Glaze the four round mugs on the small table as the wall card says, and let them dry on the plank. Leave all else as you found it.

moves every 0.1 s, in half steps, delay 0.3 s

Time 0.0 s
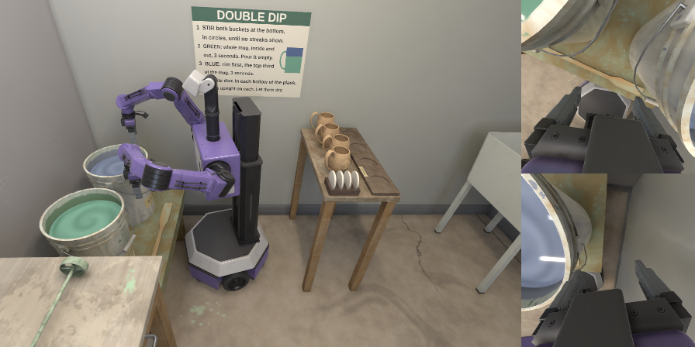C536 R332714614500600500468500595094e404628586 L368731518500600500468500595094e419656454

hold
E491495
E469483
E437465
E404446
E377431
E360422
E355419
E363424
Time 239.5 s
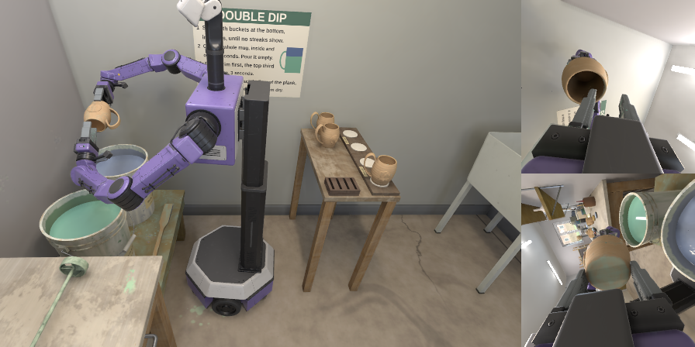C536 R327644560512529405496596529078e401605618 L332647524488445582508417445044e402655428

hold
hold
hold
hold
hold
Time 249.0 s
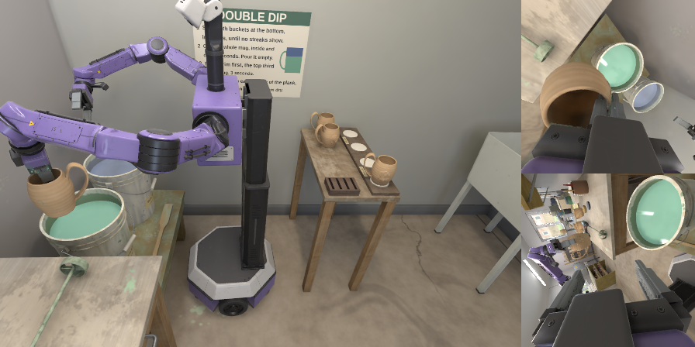C536 R331634513523545414489589544094e389588599 L356634416481595526442468575010e449590392

B500500560
B500500563
R501500498 L503496500 B500500566
B500500569
B500500572
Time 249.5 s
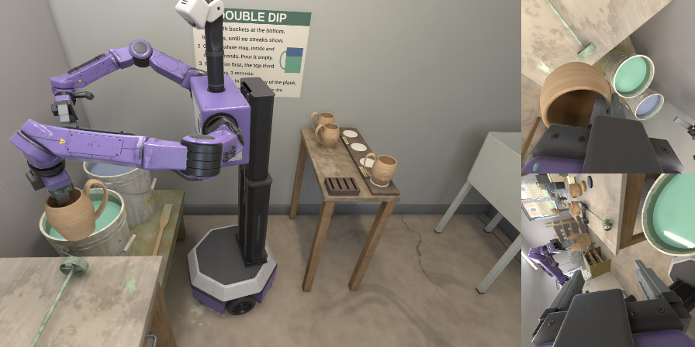C536 R336634480542545421479589540094e373588575 L382634392476595521427468560010e482590389

B500500574
B500500576
R501498502500498500500 B500500579
B500500581
L503498501 B500500583
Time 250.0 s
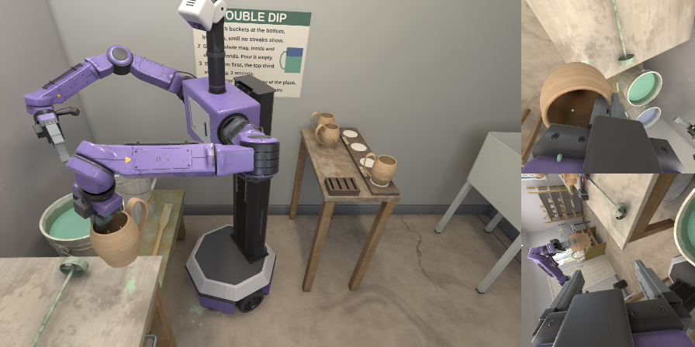C536 R349634448559545433470589534094e363588551 L415634373471595515415468541010e509590393

B500500584
B500500586
B500500587
B500500588
B500500589
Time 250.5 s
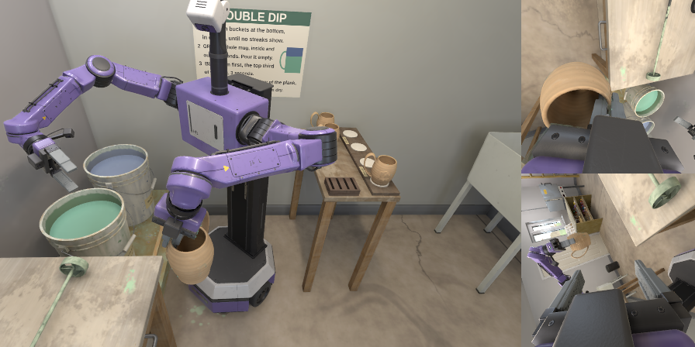C536 R376634413577545455462589523094e359588515 L462634361468595506406468514010e546590408

B500500589
B500500590
B500500590
B500500590
B500500589
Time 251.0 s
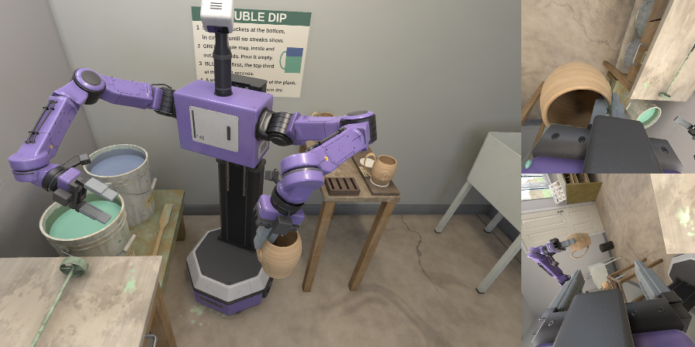C536 R416634386587545482456589510094e367588478 L514634364468595495407468483010e578590436

B500500589
B500500589
B500500588
B500500586
B500500585
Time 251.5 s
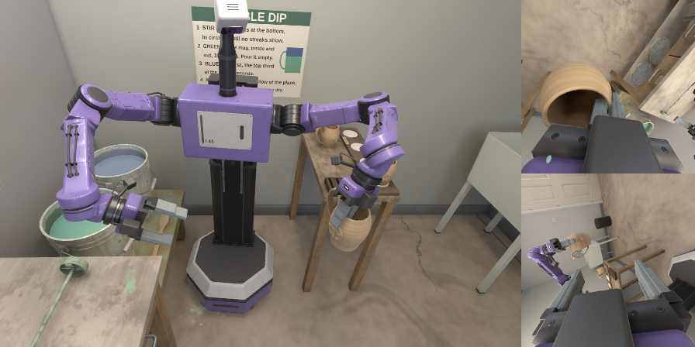C536 R468634373588545514455589493094e392588438 L567634387472595484419468451010e603590482

B500500583
B500500581
B500500579
B500500578
B500500575
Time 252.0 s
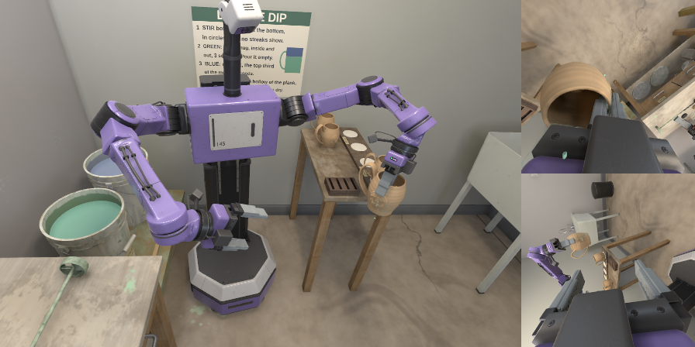C536 R514634377579545541460589480094e421588416 L604634421478595476438468428010e608590522

B500500572
B500500569
B500500567
B500500564
L497496499 B500500561
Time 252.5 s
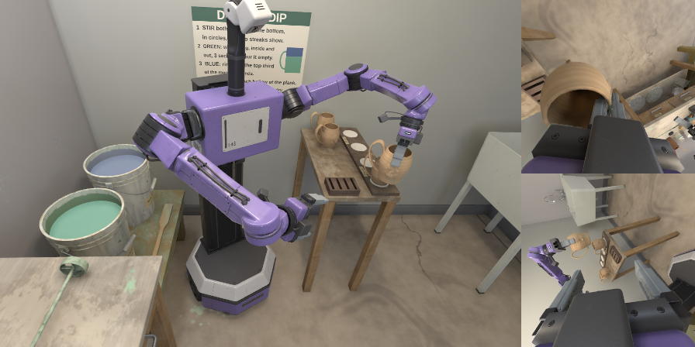C536 R549634391566545560466589470094e446588406 L625634456485595471458468415010e605590551

B500500557
B500500554
B500500550
R496500500 B500500547
B500500543
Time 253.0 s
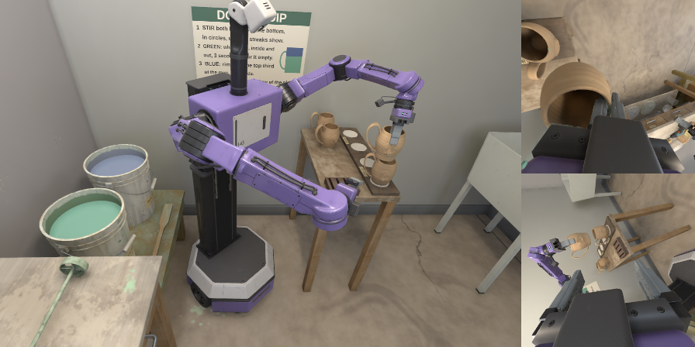C536 R577634411551545573474589463094e473588402 L635634492492595469479468408010e594590579

B500500539
R498498499 B500500534
R498498499500502500500 B500500530
B500500526
R498500498 L498498498 B500500523
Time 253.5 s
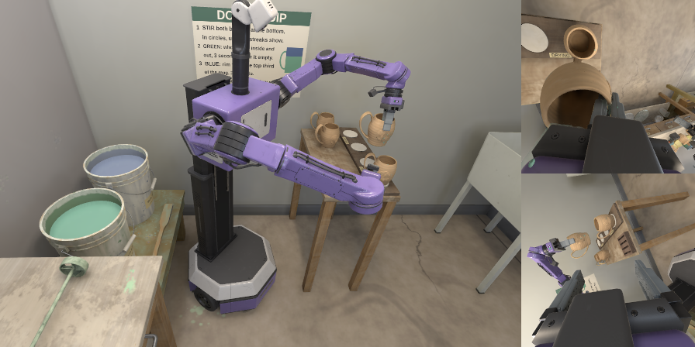C536 R594634431537545581481589459094e496588403 L638634521498595468496468405010e580590601

B500500518
R498500498 L499498496 B500500514
B500500509
B500500505
L498496498
